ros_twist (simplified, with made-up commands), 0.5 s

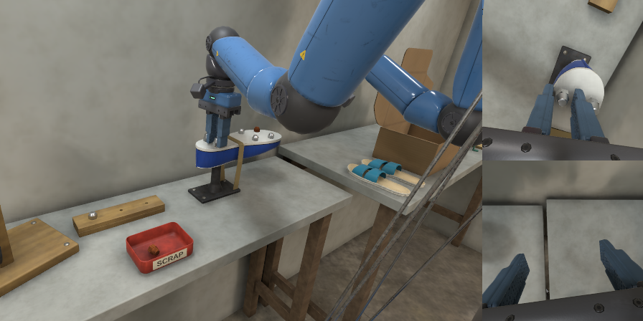R 432 -383 193, 43 -21 -88, -7 -98 20, 94. L 524 10 166, 0 0 -100, 100 -1 0, 26. Camera 36 544 431, 55 -73 -40, -77 -64 10

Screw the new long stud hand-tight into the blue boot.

right_twist: {linear: {x: 0.000, y: 0.000, z: 0.000}, angular: {x: 0.00, y: 0.00, z: 0.00}}
right_gripper: {position: 0.094}
left_twist: {linear: {x: 0.001, y: 0.000, z: -0.002}, angular: {x: 0.00, y: 0.00, z: 2.01}}
left_gripper: {position: 0.026}
